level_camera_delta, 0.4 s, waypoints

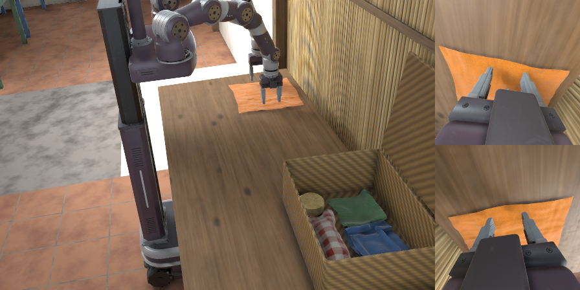R 172 968 1843, 0 100 0, -99 0 -13, 61. L 135 969 2098, -1 100 -1, 99 1 13, 63. Base. Camera 1011, -4 54 84, 100 8 0

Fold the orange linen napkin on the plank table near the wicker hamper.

R500529500500500500501 L501529499500500499500 B500500500
